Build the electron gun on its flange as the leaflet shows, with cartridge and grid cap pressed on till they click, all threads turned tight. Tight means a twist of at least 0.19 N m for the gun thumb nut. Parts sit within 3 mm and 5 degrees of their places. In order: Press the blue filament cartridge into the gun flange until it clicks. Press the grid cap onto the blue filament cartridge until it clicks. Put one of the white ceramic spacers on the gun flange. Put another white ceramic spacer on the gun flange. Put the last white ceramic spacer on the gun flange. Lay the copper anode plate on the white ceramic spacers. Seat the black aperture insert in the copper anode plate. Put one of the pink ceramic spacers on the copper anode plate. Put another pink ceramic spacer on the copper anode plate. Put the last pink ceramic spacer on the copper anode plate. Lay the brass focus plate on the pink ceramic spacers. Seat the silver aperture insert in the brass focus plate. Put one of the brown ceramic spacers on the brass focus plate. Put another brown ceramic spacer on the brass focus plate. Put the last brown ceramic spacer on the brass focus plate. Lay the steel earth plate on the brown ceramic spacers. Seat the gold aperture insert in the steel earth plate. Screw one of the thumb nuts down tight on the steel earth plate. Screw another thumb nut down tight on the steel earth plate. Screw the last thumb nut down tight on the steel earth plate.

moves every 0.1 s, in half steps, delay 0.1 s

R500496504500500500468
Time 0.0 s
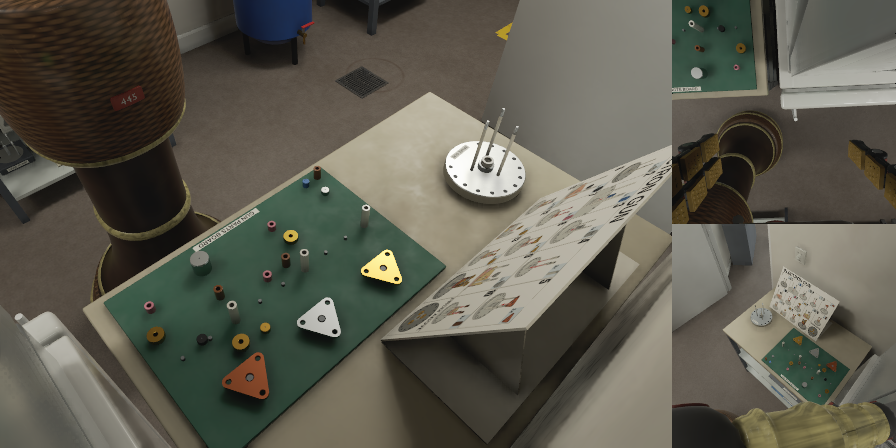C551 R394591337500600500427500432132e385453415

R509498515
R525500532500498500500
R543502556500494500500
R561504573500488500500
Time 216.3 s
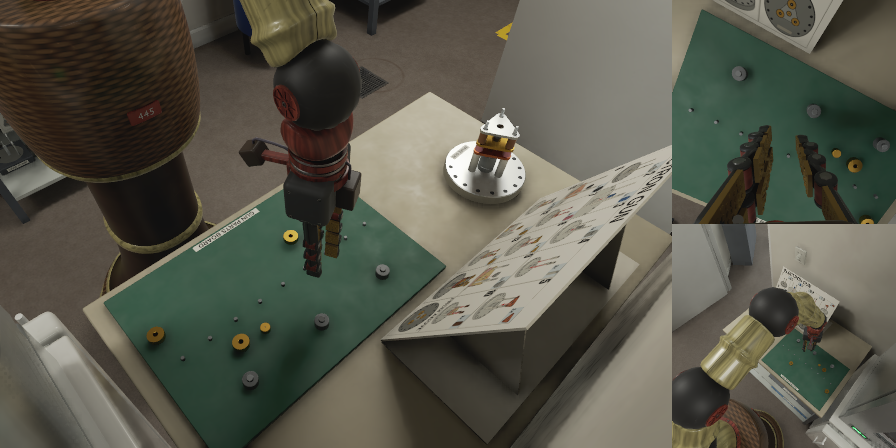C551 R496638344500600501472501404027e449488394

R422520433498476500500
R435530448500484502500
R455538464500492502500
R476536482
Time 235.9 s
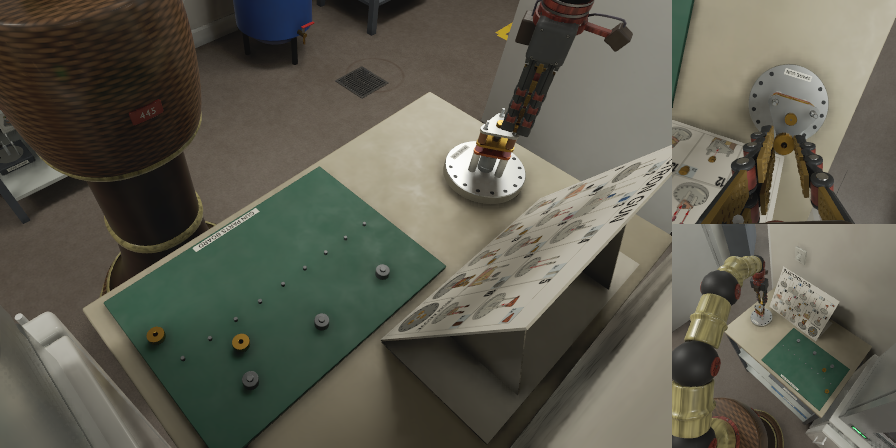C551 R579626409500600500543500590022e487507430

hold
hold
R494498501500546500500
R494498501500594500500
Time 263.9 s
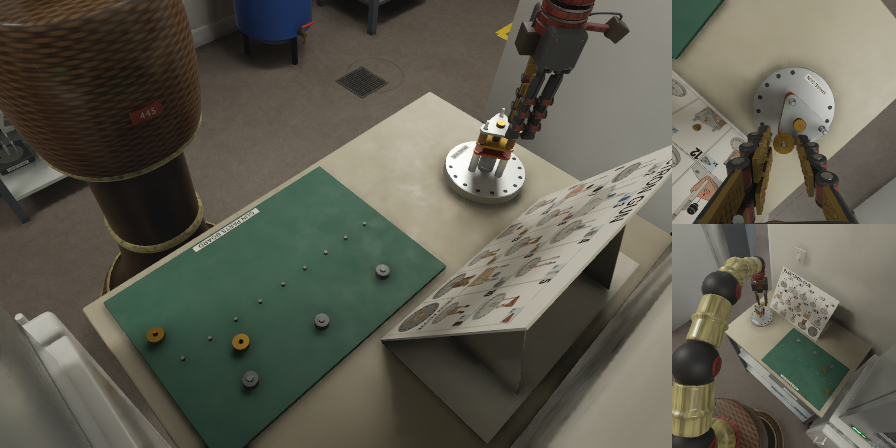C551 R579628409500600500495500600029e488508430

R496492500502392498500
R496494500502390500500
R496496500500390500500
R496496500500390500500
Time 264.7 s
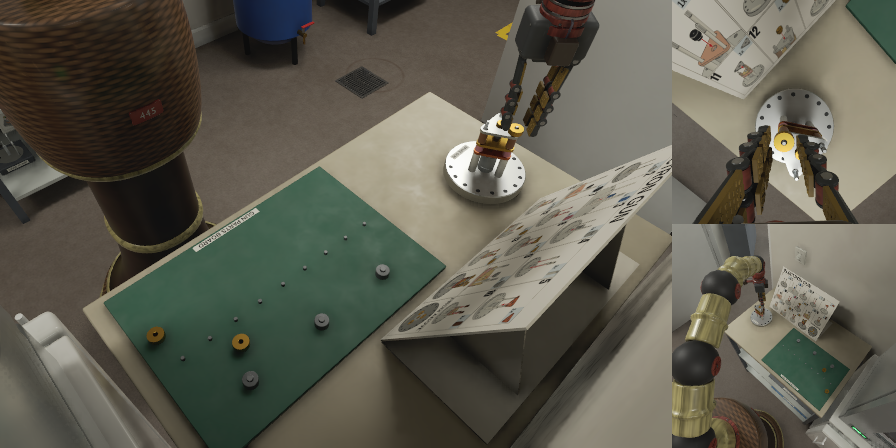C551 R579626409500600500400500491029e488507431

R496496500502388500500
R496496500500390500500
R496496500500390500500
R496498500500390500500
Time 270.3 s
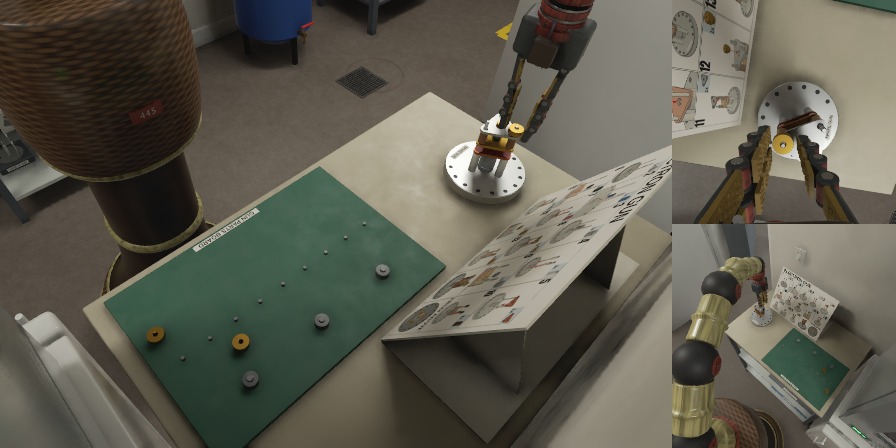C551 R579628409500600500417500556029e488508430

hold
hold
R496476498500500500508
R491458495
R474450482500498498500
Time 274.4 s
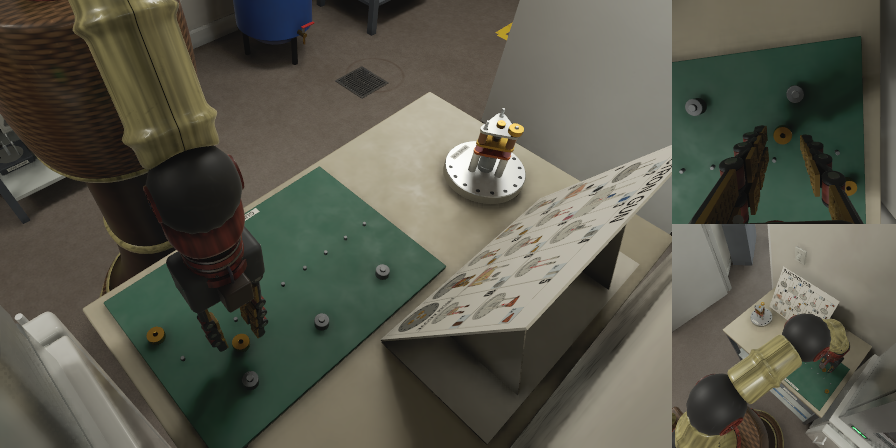C551 R471650324500600500422500438037e437496377

hold
R498514502
R498530502
R498532504
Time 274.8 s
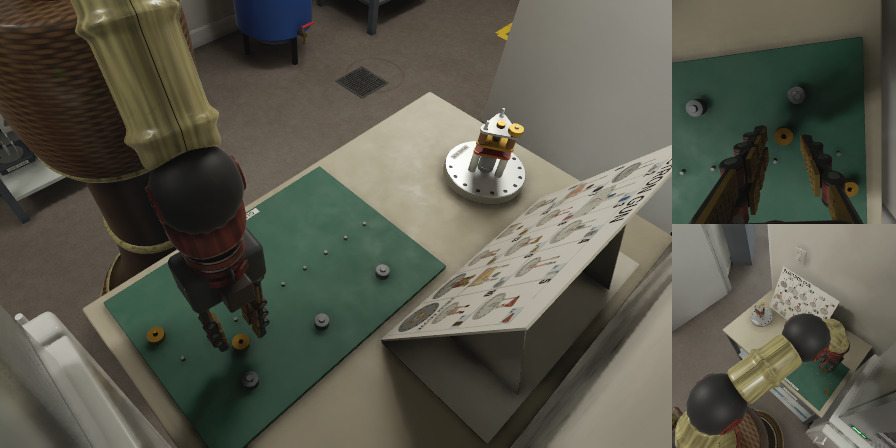C551 R471652324500600500421500438037e438499376

R500520500498500498500
R498508502
R498500502
hold
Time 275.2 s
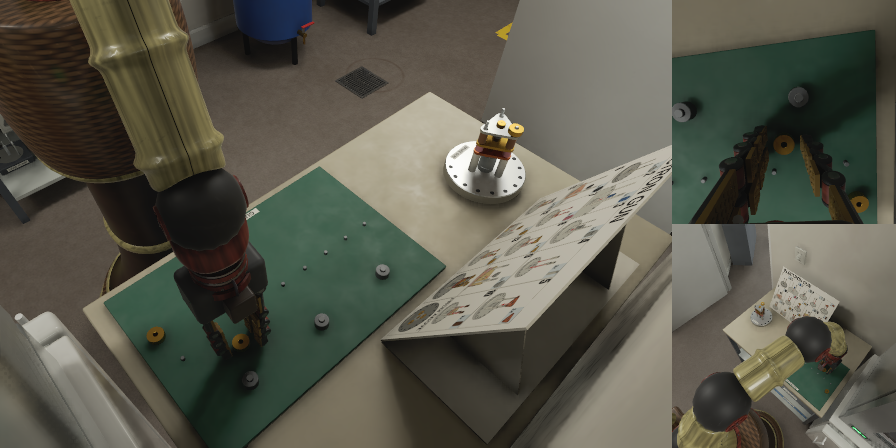C551 R471657324500600500421500438037e438501375

R498496502500500500463
hold
hold
hold
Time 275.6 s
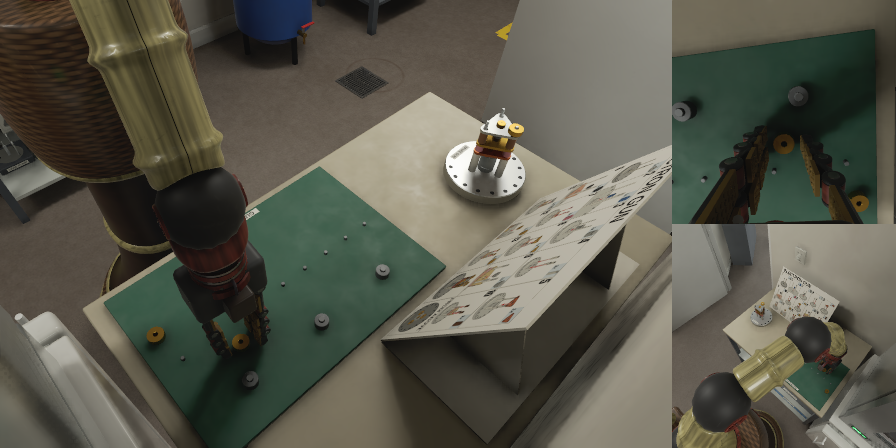C551 R471657324500600500421500438037e438501375

hold
hold
hold
hold
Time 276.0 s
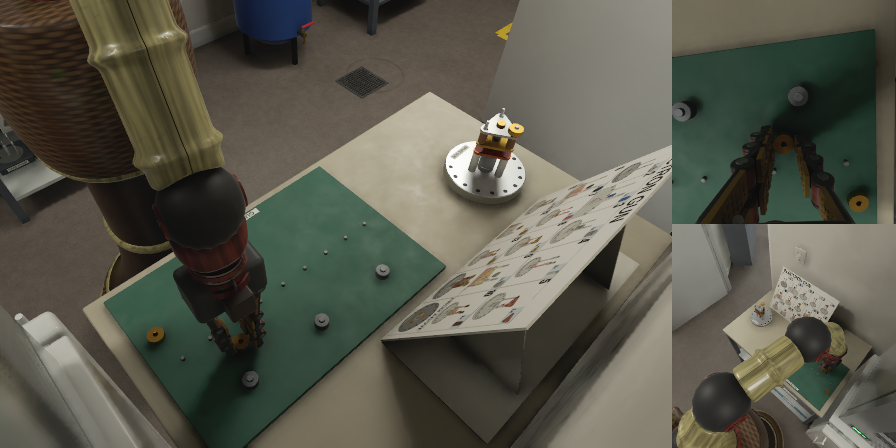C551 R471657324500600500421500438023e438501375

hold
hold
hold
hold
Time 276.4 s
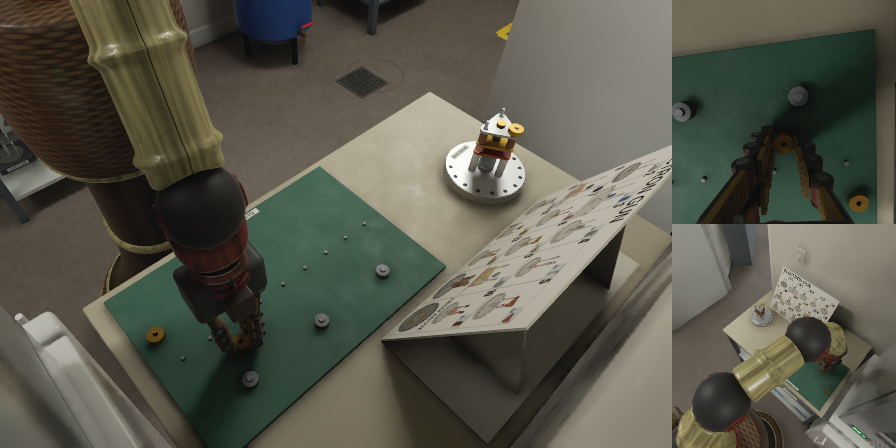C551 R471657324500600500421500438022e438501375

R505476506500498500500
R511454511500494500500
R531442529500484500500
R549446550500470500500
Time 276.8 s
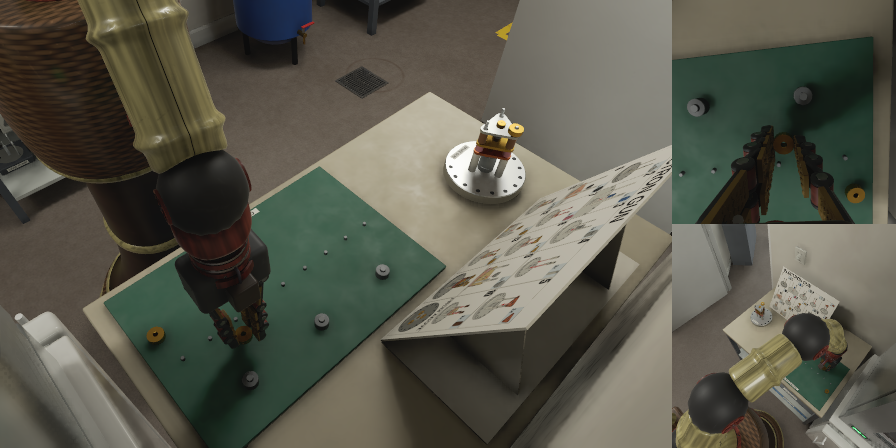C551 R474649327500600500425500434022e439495379

R564458561500452500500
R570470566500436500500
R570476564502428500500
R566476562502426500500
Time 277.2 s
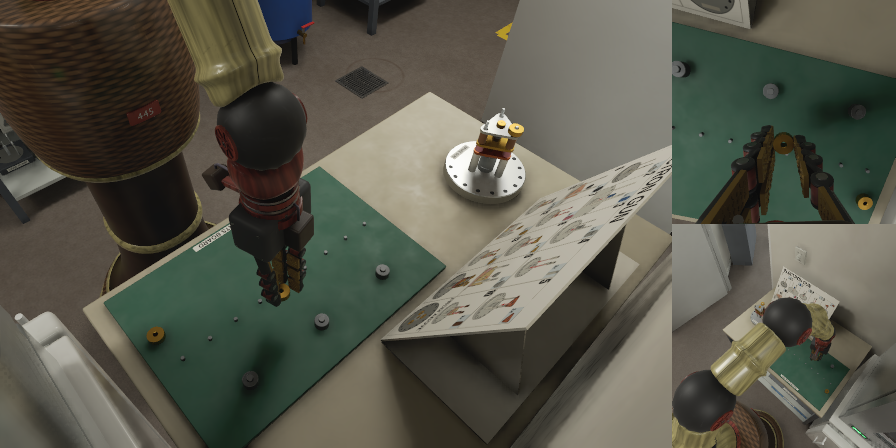C551 R489642341500600499461499408022e446489389

R564476561502426500500
R564476563502424498500
R564476563502424498500
R562476561500426500500
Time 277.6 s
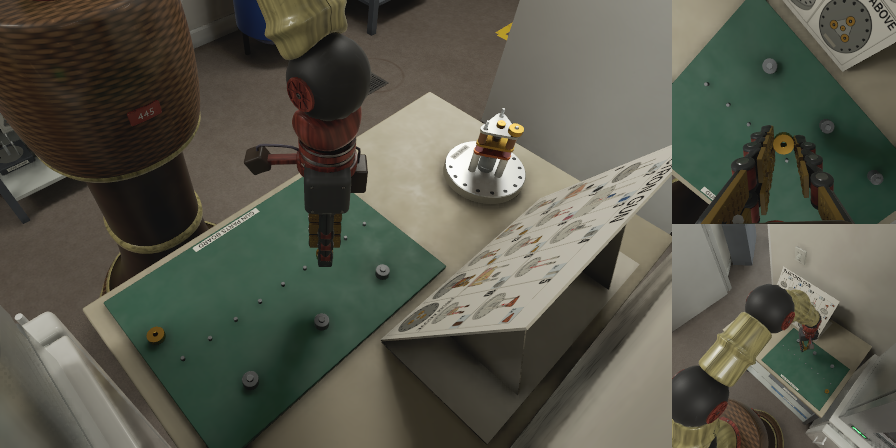C551 R504638354500600500517500402022e453487398

R564476561500426500500
R564478561502426498500
R564478561502426498500
R563476559502424498500
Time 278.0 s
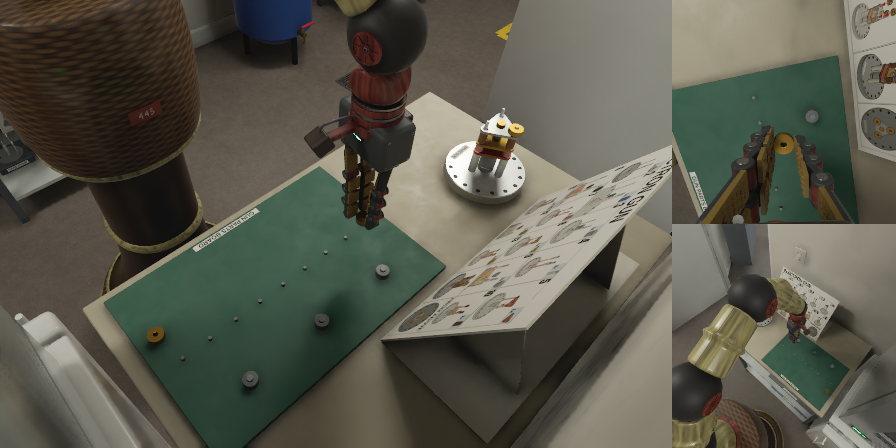C551 R516634366500600499562500421022e458486405

R564474561502424500500
R564476561502426500500
R564476561500426500500
R564476561500426498500
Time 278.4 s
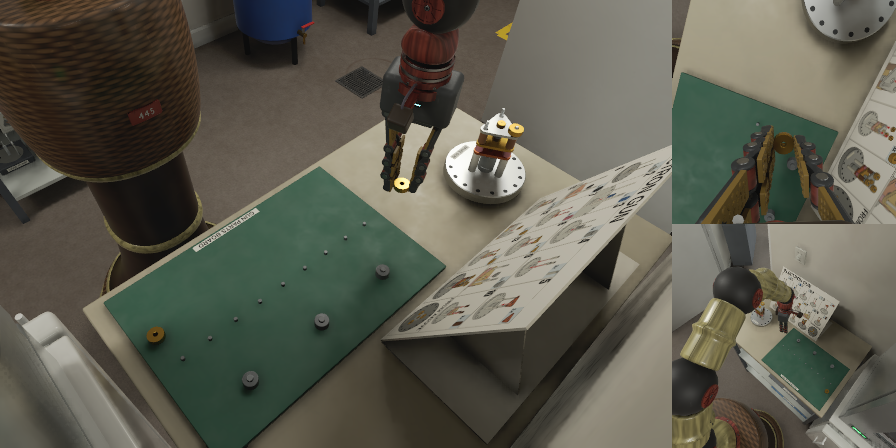C551 R531630379499600500595500467022e464485413

R562476561502426498500
R564476561502424498500
R564476561502424500500
R564476561502426500500
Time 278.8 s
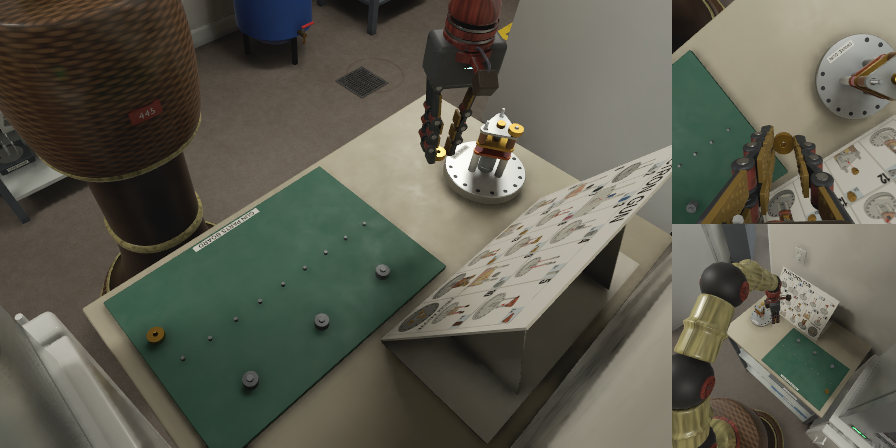C551 R547625394499600499595501531022e472487423

R564476561502426498500
R564476561502426498500
R564476563500428498500
R566474564500432498500
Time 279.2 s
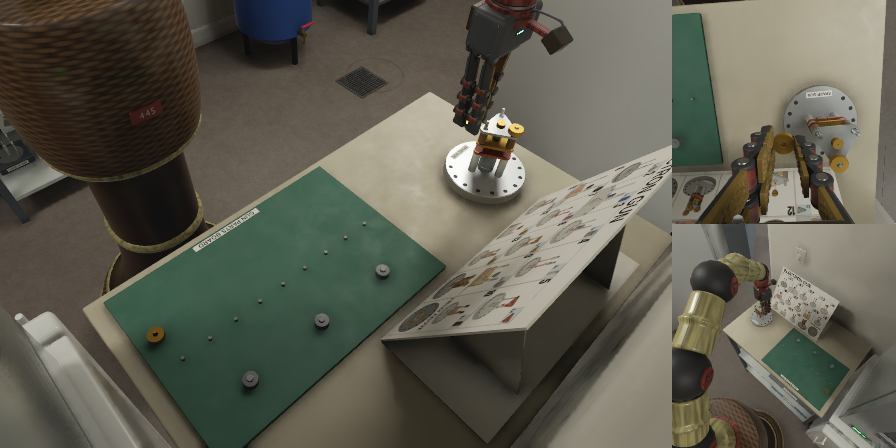C551 R562620408500600499564501576022e478491430

R561476559502448500500
R553482552502466500500
R537500537502480498500
R524518524500490498500
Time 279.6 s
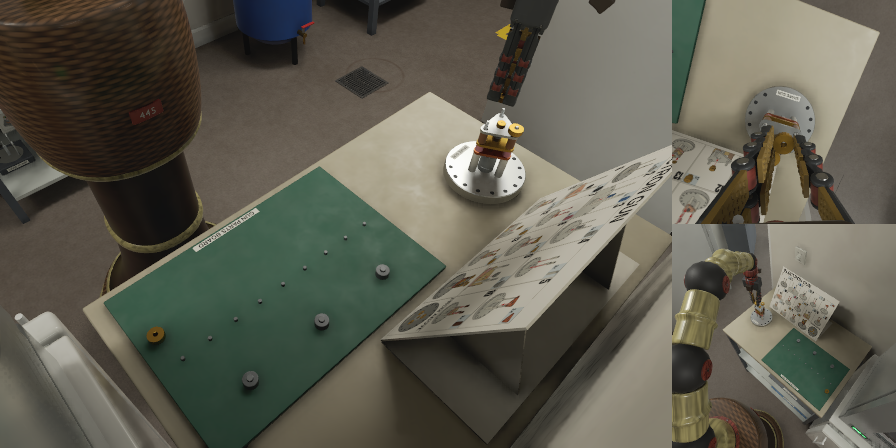C551 R574618419499600500539501592022e483496436

R509524513
R500520504
R496510500
hold
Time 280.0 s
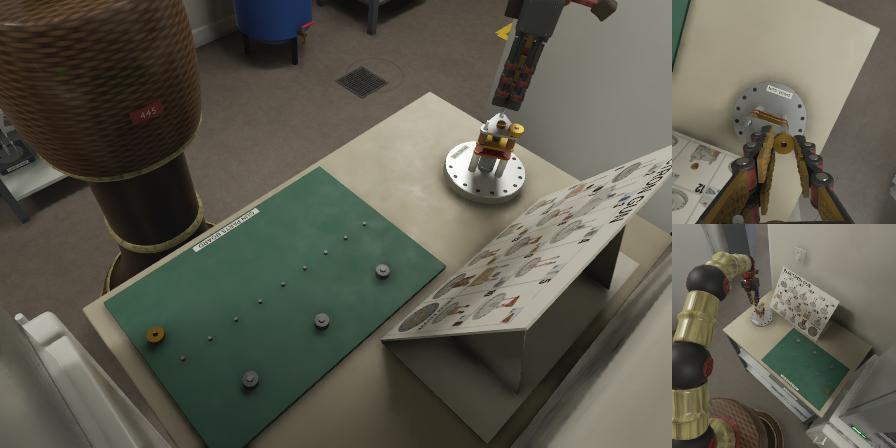C551 R576623421500600500538500592022e485500437

hold
hold
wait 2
R494496499
hold
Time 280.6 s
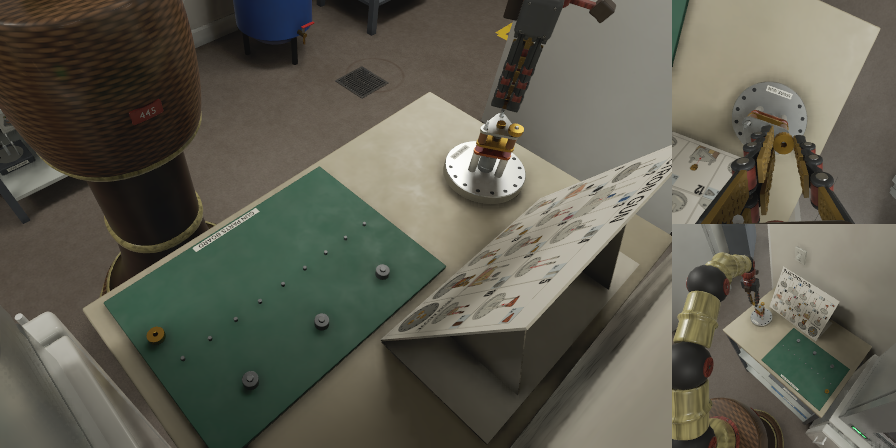C551 R576623421500600500538500592022e485500437

R494494499
hold
hold
R498498500
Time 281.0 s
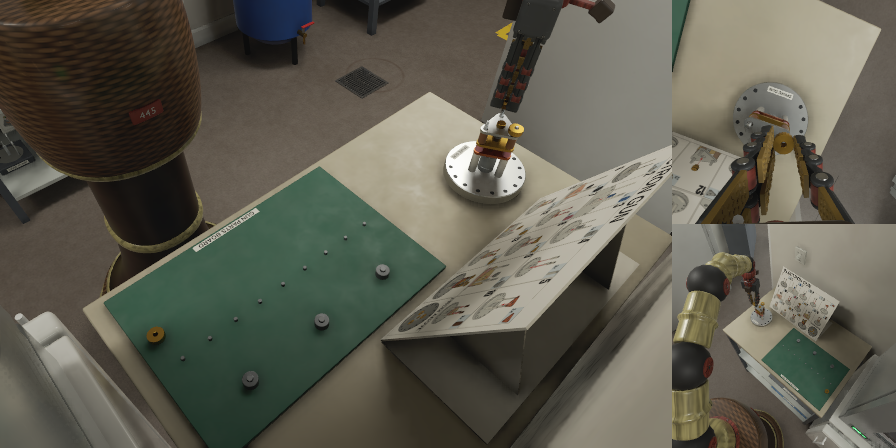C551 R576623421500600500538500592022e485500437

R496500500
R496504500
R496504500
R496506500
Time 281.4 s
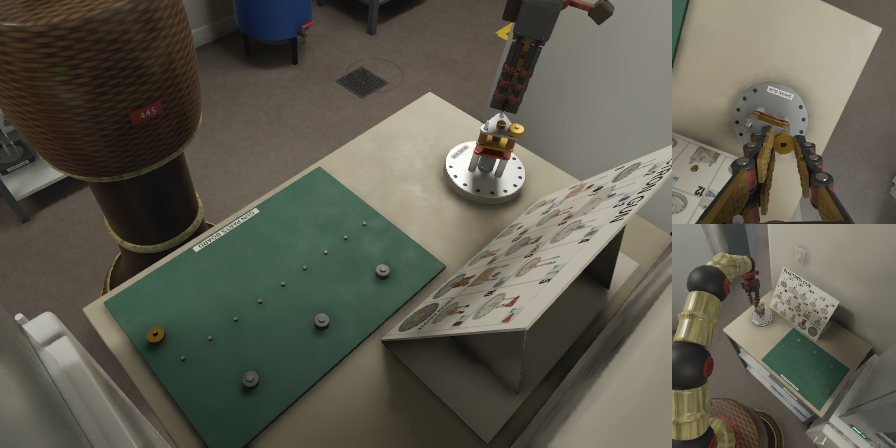C551 R576624421500600500538500592022e486501437

R496506500
hold
hold
hold
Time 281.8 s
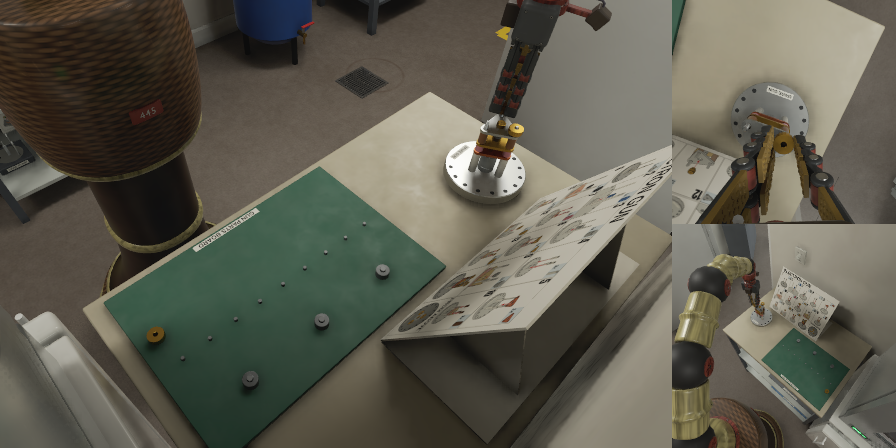C551 R576626421500600500538500592022e486501437

hold
hold
R496494500
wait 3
R496502500
R496508500
hold
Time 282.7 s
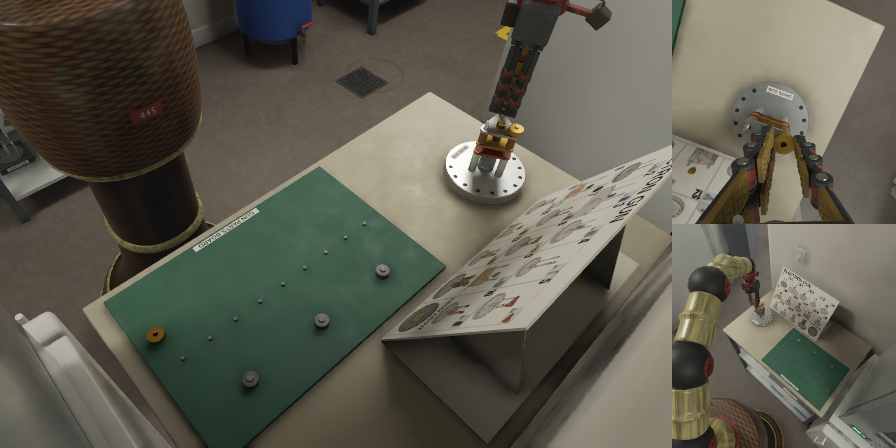C551 R576626421500600500538500592022e486502437

hold
R494498501
hold
R494498501500506500500
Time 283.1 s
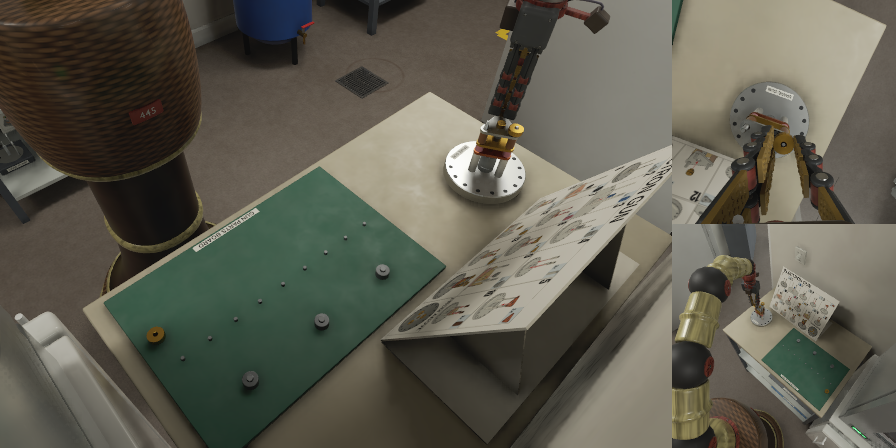C551 R576627421500600500538500592022e486502437

R494498501500546500500
R494498501500588500500
R494498501500608500500
R494498501500612500500
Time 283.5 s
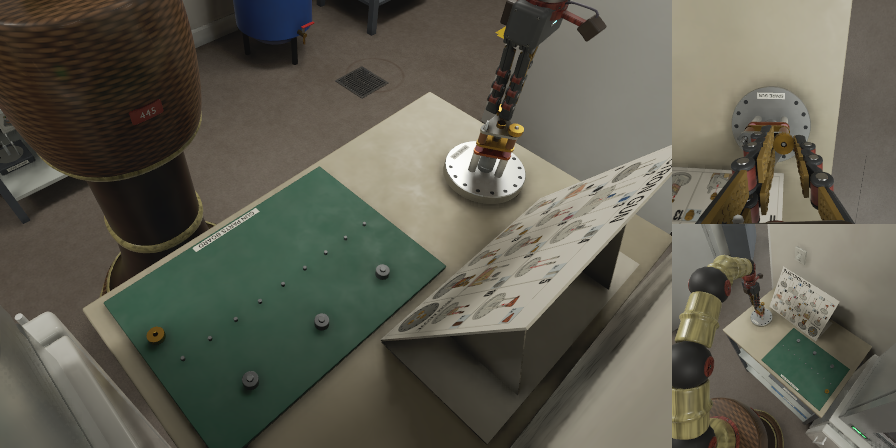C551 R576627421500600500580500560022e486502437

R494498501500612500500
R494498501500612500500
R494496501500612500500
R494496501500612500500
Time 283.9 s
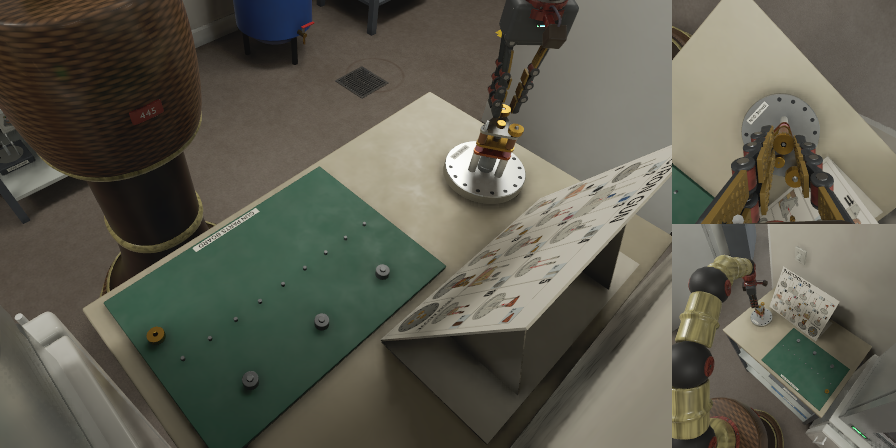C551 R576627421500600500600500491022e486502437

R494496501500612500500
R492496501500612500500
R492496501500612500500
R492496501500612502500
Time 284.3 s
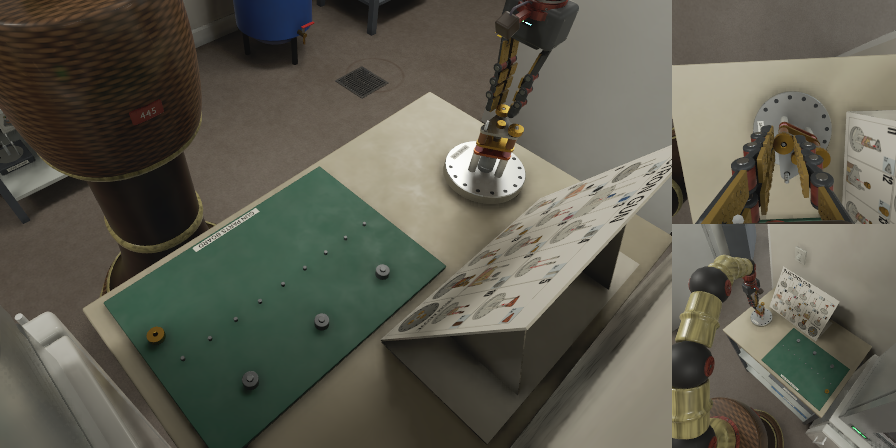C551 R576627420501600500552500414022e486502436

R492496503500612502500
R492496503500614500500
R494496503500614500500
R494496503500612502500
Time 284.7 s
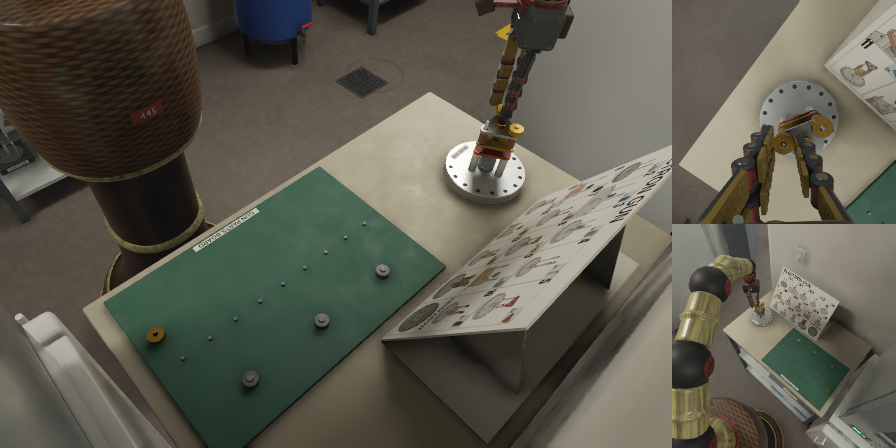C551 R576627420501600500480500402022e486502436

R494496503500612502500
R494496503500612502500
R494496503500612500500
R494496503500612500500
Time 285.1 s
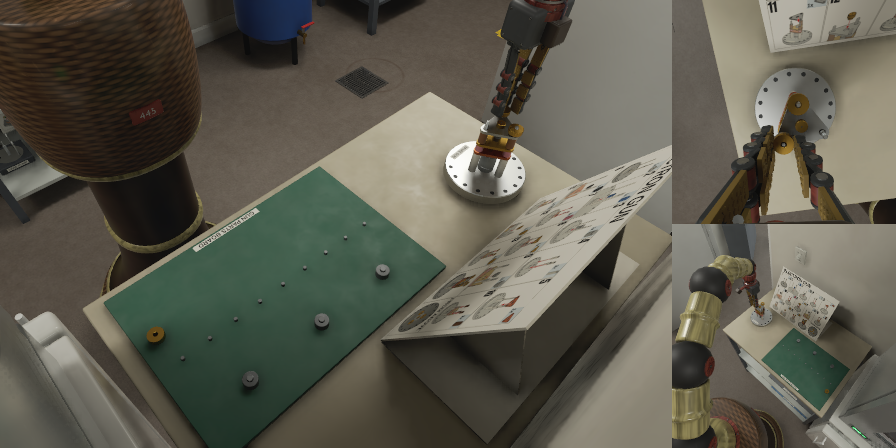C551 R576627420501600500409501458022e486502436

R494496503500612502500
R494496503500612502500
R494496503500612500500
R494496503500612500500
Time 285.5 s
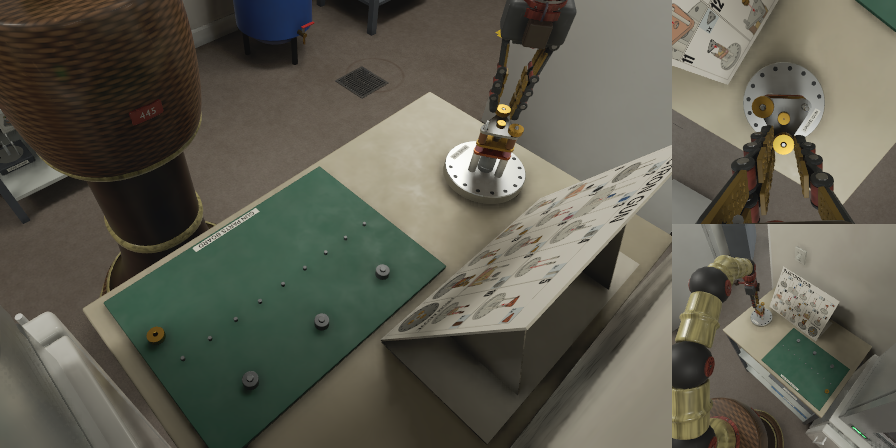C551 R576627420501600500408501539022e486502437

R496496502500612502500
R496496502500612502500
R496496502500612500500
R494496501500604500500
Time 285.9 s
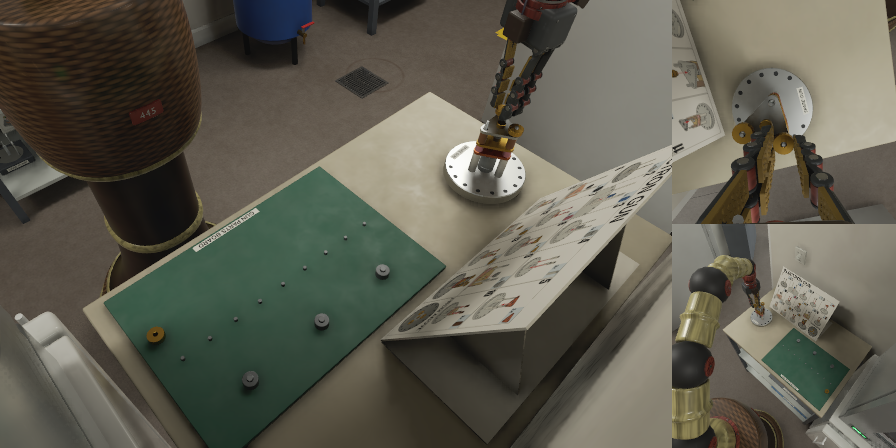C551 R576627421500600500467500594022e486502437

R496496500500566500500
hold
hold
hold
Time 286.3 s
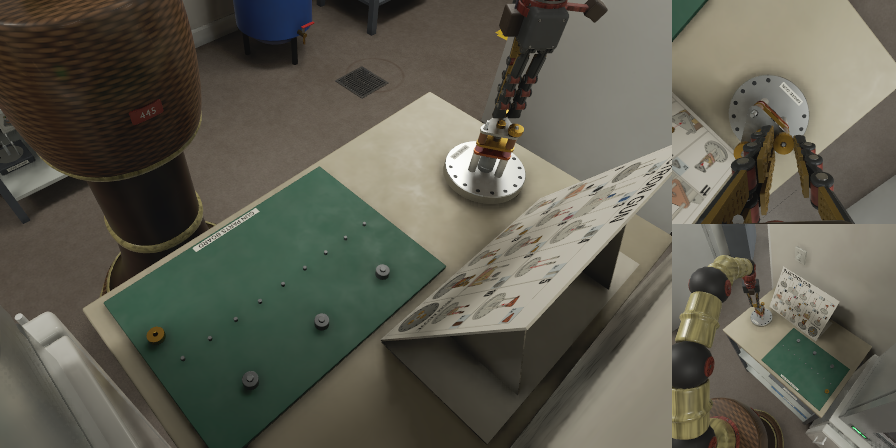C551 R576627421500600500496500600022e486502436

R494496501500500500510
R494496501500500500507
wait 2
R498494500
hold
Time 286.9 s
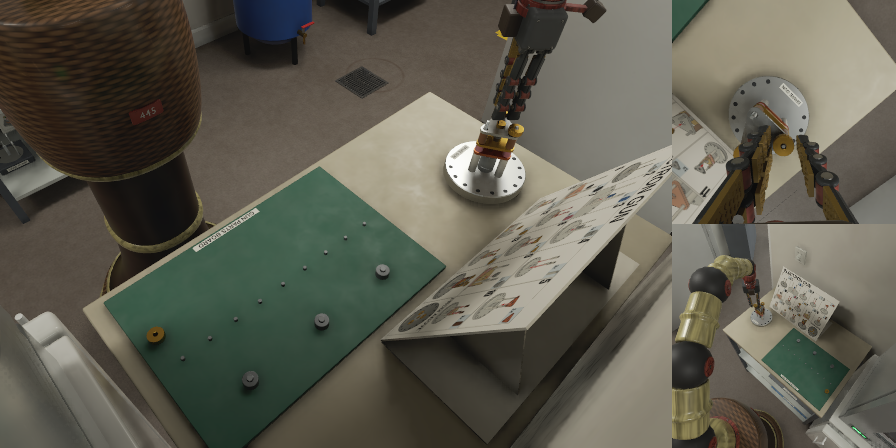C551 R575627421500600500496500600029e486502436

R498494500500476500500
R498490500500432500500
R498488500500400500500
R498490500500390498500
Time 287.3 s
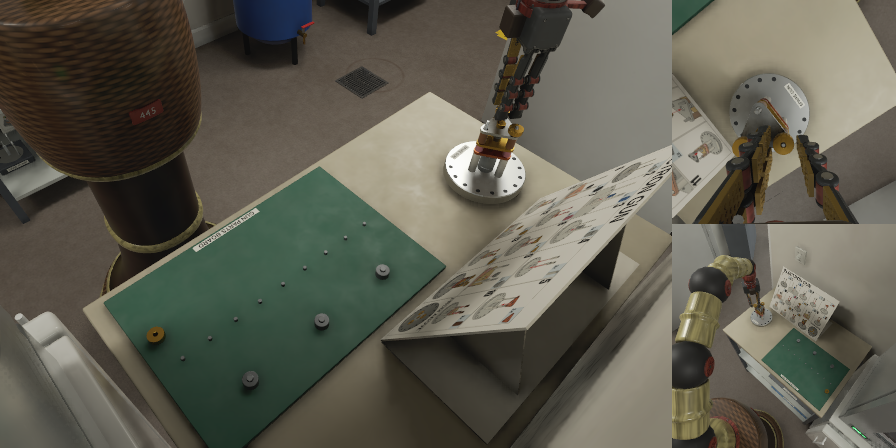C551 R576626421500600500463500593029e486502437

R496494500502388500500
R496496500502390500500
R496496500500390500500
R496496500500390500500
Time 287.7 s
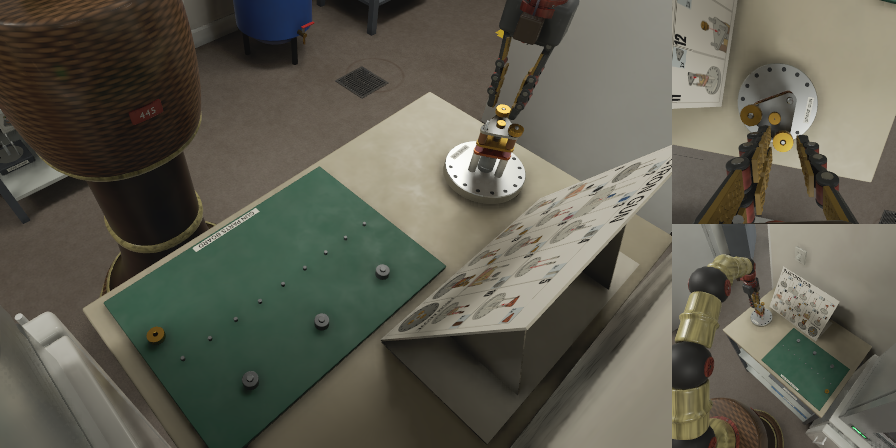C551 R576626421500600500406500535029e486502437

R496496500500388500500
R496496498502388500500
R496494500502390500500
R498496500500390500500
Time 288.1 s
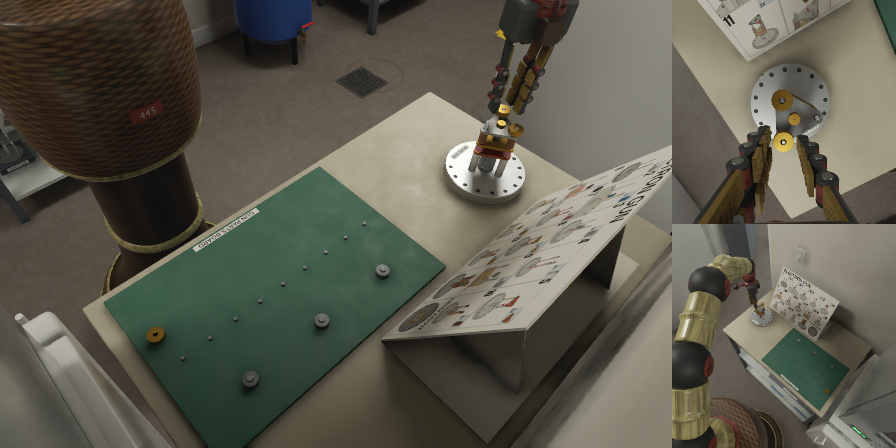C551 R576626421500600500411500454029e486502436

R498496500500390498500
R496496500500390500500
R496494500500390500500
R496496500500388500500
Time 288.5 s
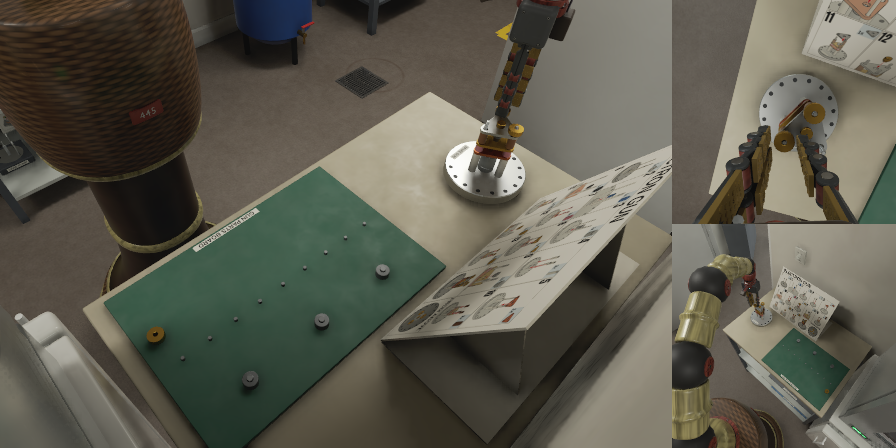C551 R576626421500600500475500403029e486502437

R496496500502388500500
R496496500502390500500
R496496498500390500500
R496496500500390498500
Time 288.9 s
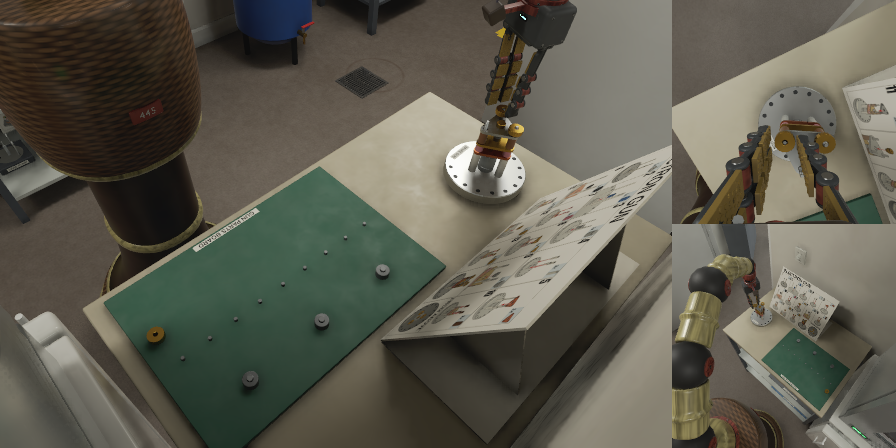C551 R576626421500600500555500416029e486502436

R496496502500390498500
R496494500500388500500
R496496500500388500500
R498496500500390500500
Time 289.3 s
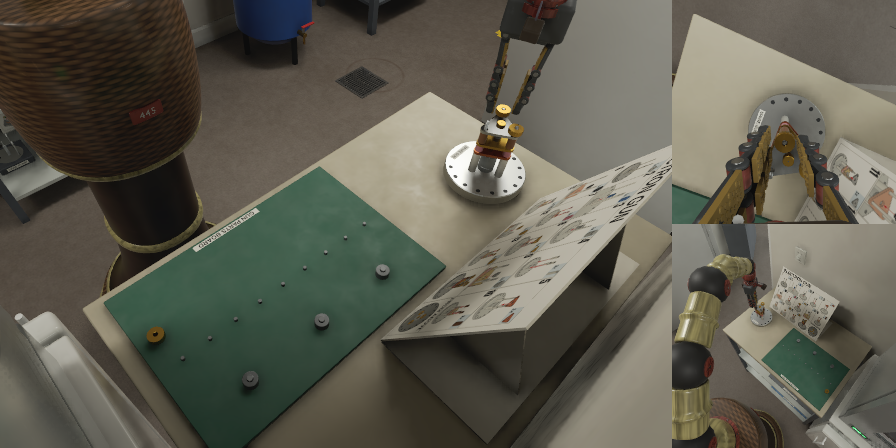C551 R576626421500600500599500485029e486502437

R496498500500390500500
R496500500502390500500
R496502500502390500500
R498500498500390498500
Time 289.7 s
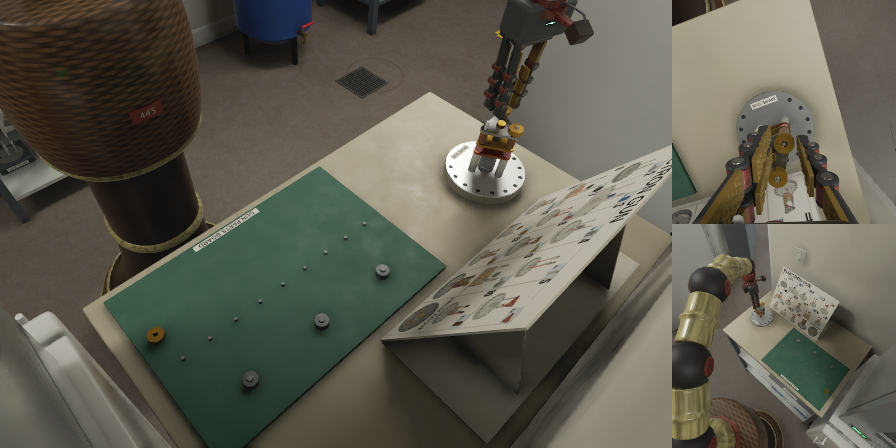C551 R576627421500600500578500563029e486502436

R498496500500414498500
R496494500500458500500
hold
R496496500
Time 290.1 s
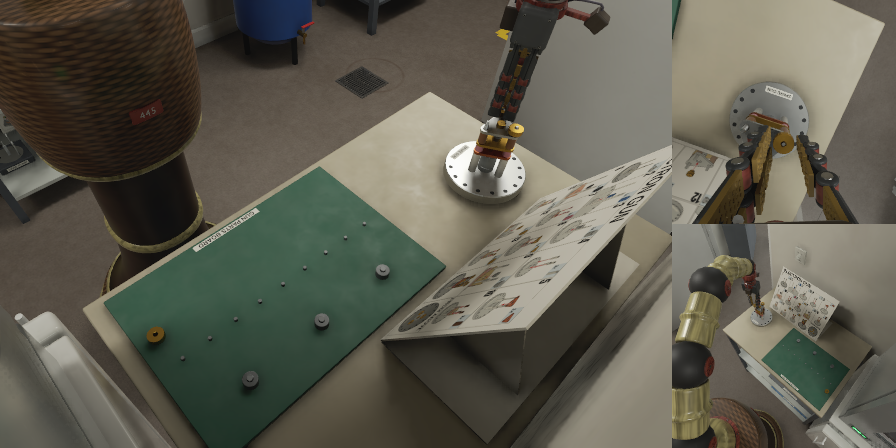C551 R576627421500600500538500592029e486502437

hold
R496498500
hold
hold
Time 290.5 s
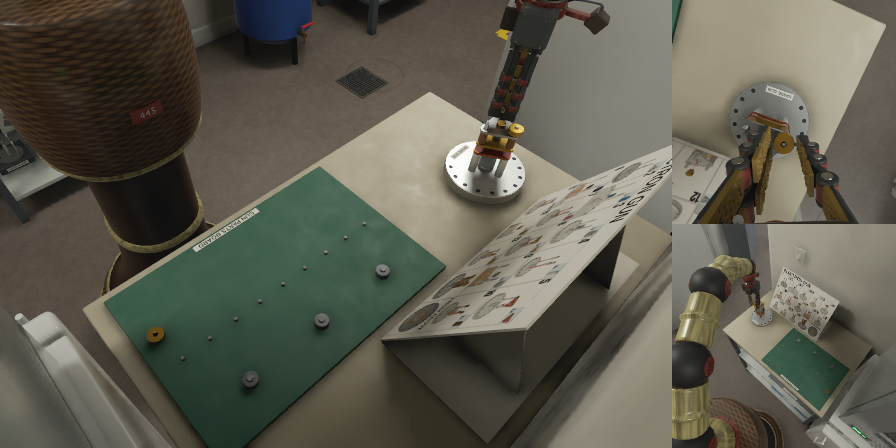C551 R576627421500600500539500592029e486502437

hold
R496496500500500500491
hold
hold
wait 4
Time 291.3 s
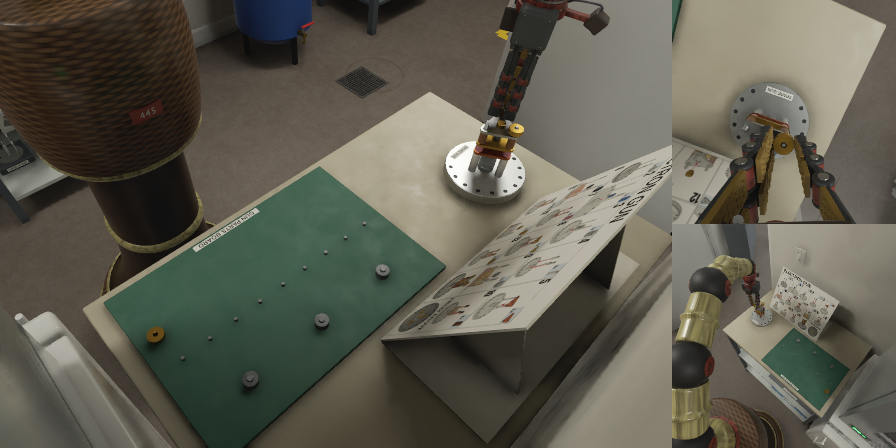C551 R576627421500600500539500592024e486503437

hold
R496496500500524500496
R496496500500568500500
R496496500500600500500
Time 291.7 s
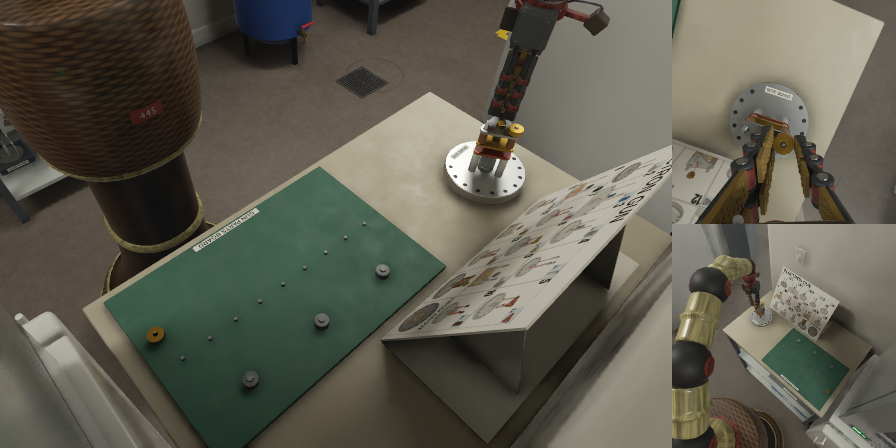C551 R576627421500600500545500589023e486503437

R496496500500610500500
R496496500498612500500
R496496500498610500500
R494496501500610500500
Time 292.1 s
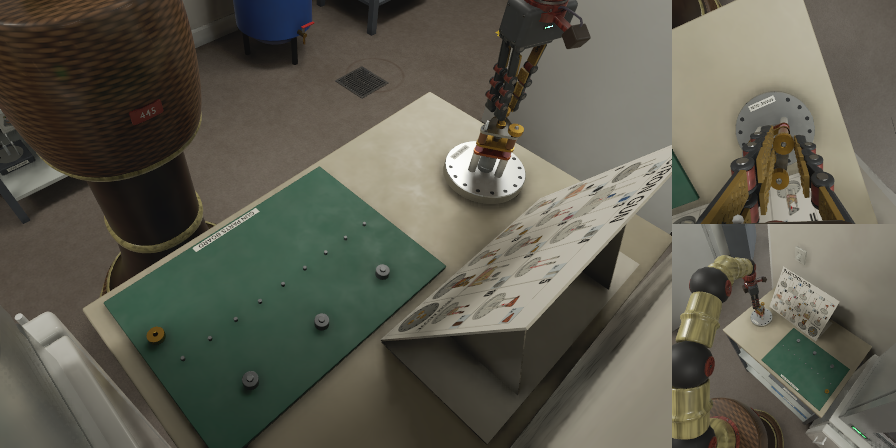C551 R576627421500600500598500521023e486502437

R494496501500612500500
R494496501500612500500
R494496501500610500500
R494496501500610500500
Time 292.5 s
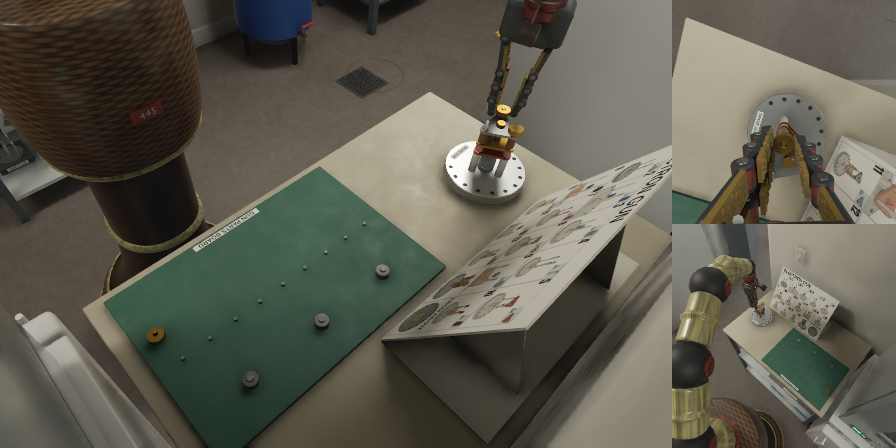C551 R576627420500600500581499441023e486502436

R496496502500612500500
R496496502500612500500
R496496502500610500500
R496496502500610500500
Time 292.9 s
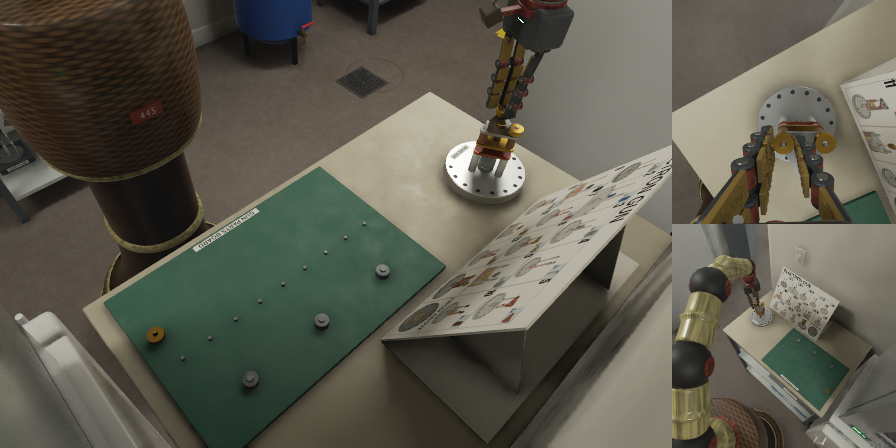C551 R576627420500600500521499402023e486502437

R496496502500610500500
R496496502500612500500
R496496500500612500500
R496496500500610498500
